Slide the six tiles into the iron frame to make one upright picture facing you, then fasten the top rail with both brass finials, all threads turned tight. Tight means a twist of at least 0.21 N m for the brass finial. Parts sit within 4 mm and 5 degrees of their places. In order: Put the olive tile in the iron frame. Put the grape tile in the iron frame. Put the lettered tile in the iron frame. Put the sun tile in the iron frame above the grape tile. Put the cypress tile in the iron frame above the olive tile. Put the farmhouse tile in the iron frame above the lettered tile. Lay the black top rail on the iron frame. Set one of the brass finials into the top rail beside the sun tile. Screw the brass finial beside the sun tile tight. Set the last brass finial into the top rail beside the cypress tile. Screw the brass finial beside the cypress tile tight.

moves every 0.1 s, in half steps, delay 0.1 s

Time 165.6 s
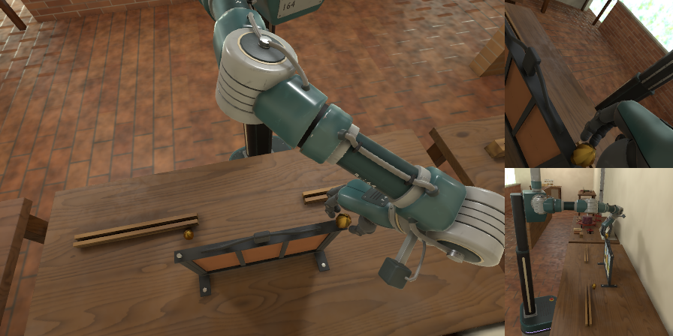C561 R538626291500600501436499577032t515523624i523570625m506570625r490540566l479539560e495562322

R501500504
hold
Rt500501500
Rt500505500i500495500m500495500
R499502502500504500500
Rt500505500i500495500m500495500
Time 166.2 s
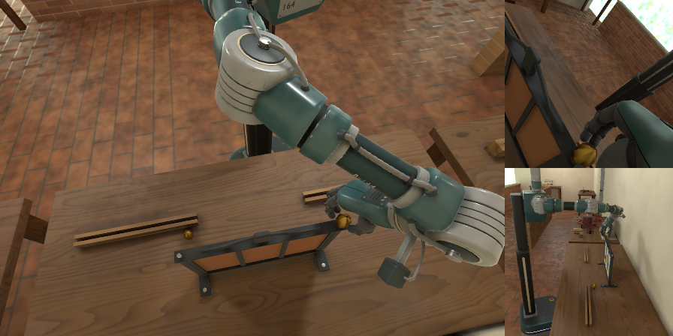C561 R538626291500600501437499578025t515526625i523566625m506567625r490540566l479539560e495562322

R499502504500504500500t500499500i500495500m500495500
R501498506500506500500i500495500m501500500
R501500504500512500500t500504499i500499499m500499499
R501500504498532500500t501512498i500498499m500498499r500500498l500500499
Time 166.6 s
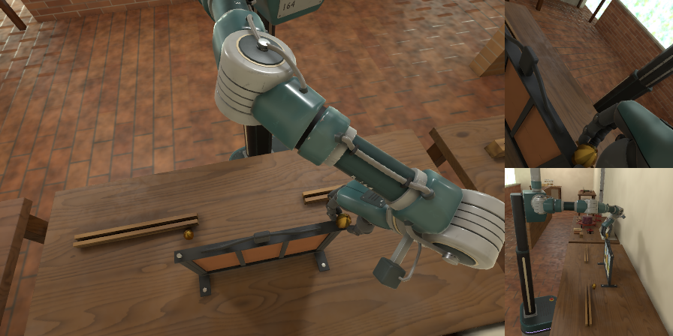C561 R538626291500600501440499580024t515525625i524563626m507565625r490540566l479539560e495563322

R501500504498556500500t501514497i499497499m499495499r500500497l501500497e485506495
R499500504500582500500t501512497i499496499m500495498
R499500506500598498500i499495498r500500497l501501497
R499500506500608498500t501513497i499494498m500494498r500500497
